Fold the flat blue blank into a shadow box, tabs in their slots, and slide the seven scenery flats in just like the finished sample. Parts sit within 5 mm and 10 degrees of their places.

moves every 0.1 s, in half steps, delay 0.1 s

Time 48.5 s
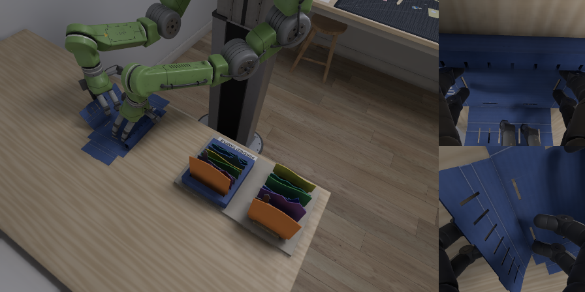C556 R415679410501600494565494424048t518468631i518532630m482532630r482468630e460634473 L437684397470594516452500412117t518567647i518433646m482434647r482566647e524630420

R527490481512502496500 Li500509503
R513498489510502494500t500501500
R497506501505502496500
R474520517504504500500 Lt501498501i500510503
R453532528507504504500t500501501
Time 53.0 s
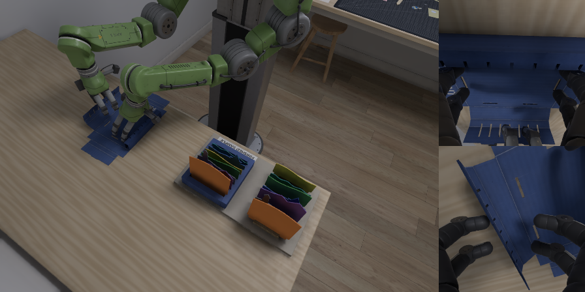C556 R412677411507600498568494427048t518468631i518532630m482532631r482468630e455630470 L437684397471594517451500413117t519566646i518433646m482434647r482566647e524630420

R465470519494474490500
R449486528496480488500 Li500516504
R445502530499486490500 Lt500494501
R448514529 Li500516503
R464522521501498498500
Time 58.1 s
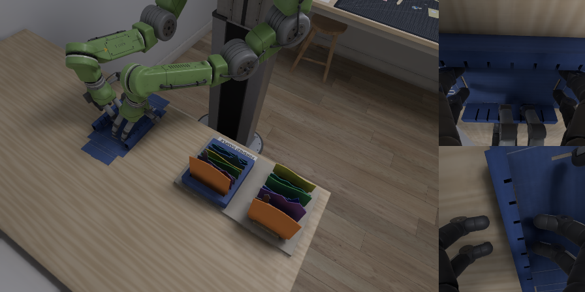C556 R416685410504600508576503435048t518468630i518532630m482531630r482468630e456632467 L437684397471594517451500413117t518566646i518434646m482434647r482566647e524630420

R501434498499498497500 L503504502
R501442487499486497500 L504496500t501491502
R500468477498474499500 L503490499t501494501
R500486472498468499500 L502482501t501498500i500507501
R500496469498464499500 L502476501t499506499i500493500
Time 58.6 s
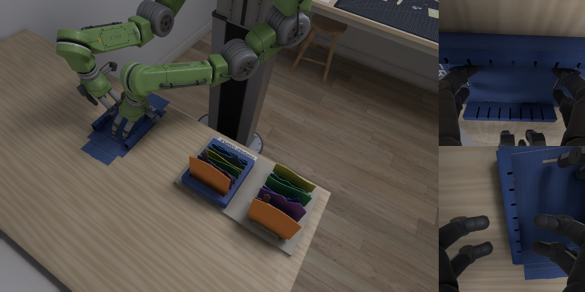C556 R415674405504600508585501448048t518468630i518532630m482531630r482468630e454626464 L437681397471594517451500413090t520558648i518452649m482434647r482566647e524629420

R501500468497462501500 L503474502t499508499i500484498
R501502468496462500500 L503474502t499506499i500485497
R501502468497464498500 L504474500i500490498
R500502469497464498500 L507476497
R501502468497464498500 L513482494i500498499
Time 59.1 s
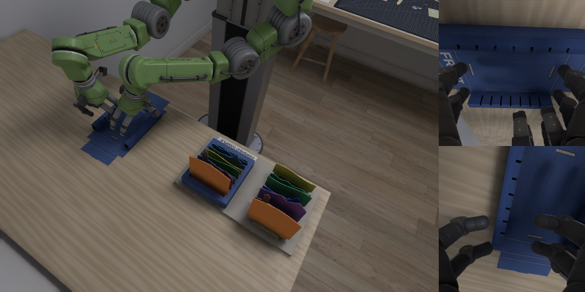C556 R414675396503600507598498481048t518468630i518532630m482531630r482468630e452624457 L438675397470594517451500413114t518565647i518435647m482434647r482566647e525628420

R501502468498464499500 L520488491
R499500467498464499500m500501500 L525498489
R501500468497464498500 L525500489500502500500i500499500
R501502468497464498500 L523502488
R501502468498462499500 L521504489
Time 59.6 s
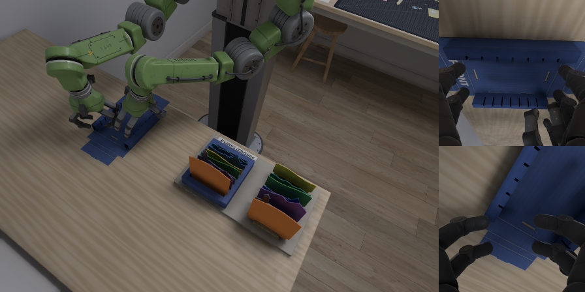C556 R414675387503600506599496515048t518468630i518532630m482532630r482468630e449621450 L443674394470594517451500413116t518566647i518434647m482434647r482566647e528628420

R498500468498462499500 L520502491
R498500468499464497500 L520502491
R501502468499464497500 L520502491
R501502468498464496500 L519502492
R499500467497462498500 L519504492
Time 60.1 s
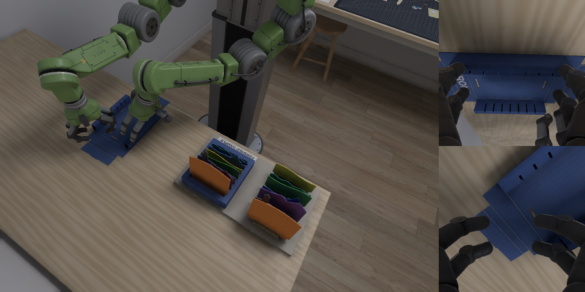C556 R413676378504600507587493549048t518468630i518532630m482532630r482468630e447617442 L448675391470594517451500413116t518566647i518434647m482434647r482566647e531629421

R500500469498464499500e496494484 L516506493e507494500
R500500469499464497500 L512508496
R499500471499466497500 L508510498
R499500474499472497500 L505512499
R500500481499478497500 L503510499
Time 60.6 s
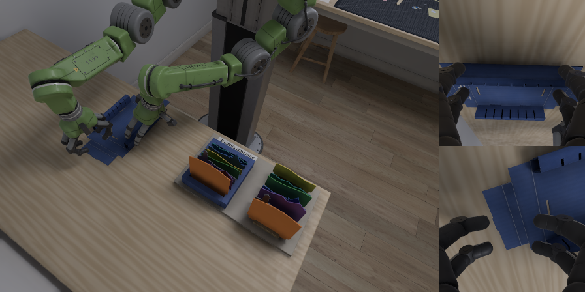C556 R413677369504600508567491574048t518468630i518532630m482532630r482468630e444613434 L451677389470594517451500413116t518566647i518434647m482434647r482566647e533629421

R501498491500488500500 L502506501
R503498499499496502500
hold
R501498503
L502498501
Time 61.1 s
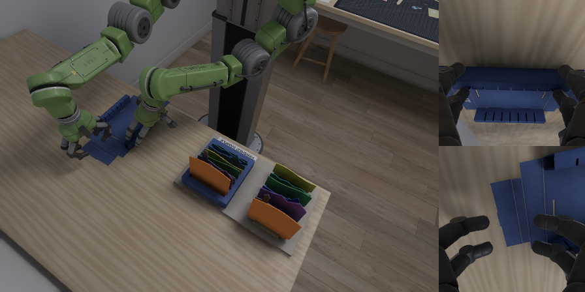C556 R413677368504600508563492578048t518468630i518532630m482532630r482468630e444612433 L451678389470594517451500413116t518566647i518434647m482434647r482566647e533629421

hold
R502512501 L502504501
R502532501499502497500 L501512503
R502544501498504496500 L501518503
R499546502498504499500 L501524503m500501500
R499540502498504496500 L502528504
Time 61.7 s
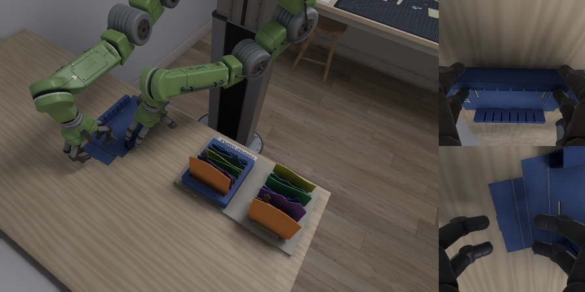C556 R413684368506600507564491577048t518468630i518532630m482532630r482468630e443615432 L450679389469594517451499413116t518566647i518434647m482432646r482565647e533629421

R500532500495504492500 Lr500501500
R499520502495502492500 Lm500503502
R501508505
R504506512499502497500 Lm500504502
R506504513501504498500 Lr500502500
